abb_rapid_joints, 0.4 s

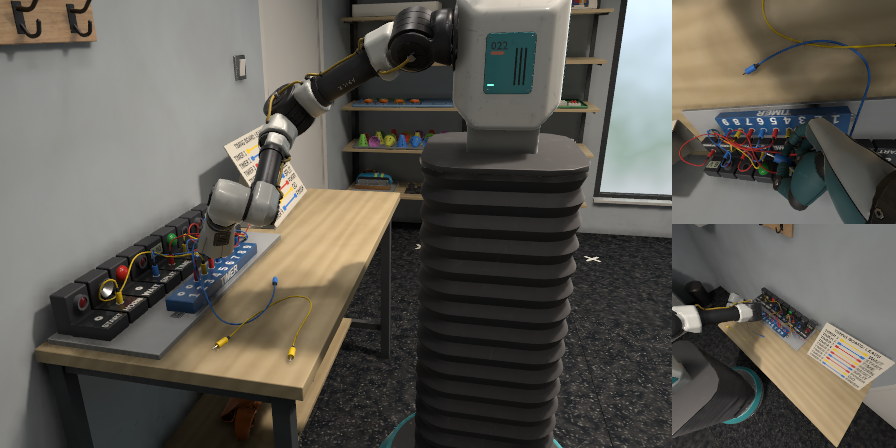R joints -32 62 99 31 -101 -27, 96 -631 876, -74 -66 -12, 13 3 -99, 1, tips 17 35 105, 20 57 108, 7 45 63, -10 43 56, -22 42 51. Torso joints 396. Base. Camera 1144 -62 1307, -91 -24 -34, -24 97 -3
MoveAbsJ [-31.7,61.5,98.6,31.0,-100.9,-27.1], vmax, fine, tool0;
g_MoveTo 1.0;
Set_thumb [17.4,34.9,105.4];
Set_index [19.5,56.8,107.9];
Set_middle [6.5,45.0,62.8];
Set_ring [-9.8,42.9,55.8];
Set_little [-22.1,41.9,50.8];
Set_torso [396.1];
Set_base [0.0,0.0,0.0];

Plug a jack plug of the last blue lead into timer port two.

MoveAbsJ [-30.4,58.9,97.5,20.2,-100.0,-15.1], vmax, fine, tool0;
g_MoveTo 0.5;
Set_thumb [18.4,43.9,101.4];
Set_index [20.8,47.9,103.7];
Set_middle [6.5,45.0,62.7];
Set_ring [-9.9,43.1,55.7];
Set_little [-21.8,41.9,50.8];
